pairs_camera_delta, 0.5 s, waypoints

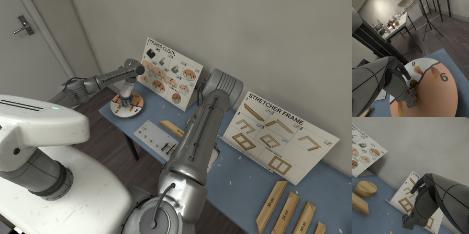R 149 158 876, 33 14 93, 49 -87 -4, 41, tips 12 11 130, 16 90 132, 6 47 80, -11 44 72. L -292 -85 1223, 1 58 82, 37 -76 53, 16, tips 16 -28 122, 18 -74 124, 7 -47 80, -11 -43 71. Base. Camera 1004, -1 -57 -82

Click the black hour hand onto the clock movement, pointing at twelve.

R: position x=+0 y=+0 z=+0 grip=-1 thumb thumb_x=+0 thumb_y=+0 thumb_z=+0 index index_x=+0 index_y=+0 index_z=+0 middle middle_x=+0 middle_y=+0 middle_z=+0 ring ring_x=+0 ring_y=+0 ring_z=+0 | L: position x=-4 y=-22 z=-32 rotation rx=+0.0 ry=-18.9 rz=-26.8 grip=+1 thumb thumb_x=+0 thumb_y=-1 thumb_z=+0 index index_x=+0 index_y=-1 index_z=+0 middle middle_x=+0 middle_y=-1 middle_z=-1 ring ring_x=+0 ring_y=+0 ring_z=+0 | base forward=+0 left=+0 turn_left=+0.0
